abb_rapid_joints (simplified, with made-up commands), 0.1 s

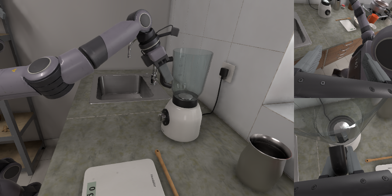R joints 113 65 -82 50 -116 89 22, 499 -686 263, 39 -37 -84, -69 -73 0, 22. L joints 92 19 -16 110 -69 97 26, 275 63 439, 1 -88 -48, -98 -10 15, 94. Torso joints 316. Camera -16 -900 444, 78 44 -44, 52 -85 6
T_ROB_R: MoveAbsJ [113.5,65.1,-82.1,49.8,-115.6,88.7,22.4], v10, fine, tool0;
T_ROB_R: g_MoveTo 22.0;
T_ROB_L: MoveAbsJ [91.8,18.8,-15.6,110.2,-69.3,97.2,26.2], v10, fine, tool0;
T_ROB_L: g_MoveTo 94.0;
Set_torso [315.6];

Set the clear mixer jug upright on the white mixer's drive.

T_ROB_R: MoveAbsJ [113.7,64.4,-82.1,48.5,-115.5,89.0,21.7], v60, fine, tool0;
T_ROB_R: g_MoveTo 60.0;
T_ROB_L: MoveAbsJ [91.8,18.8,-15.5,110.3,-69.3,97.2,26.2], v10, fine, tool0;
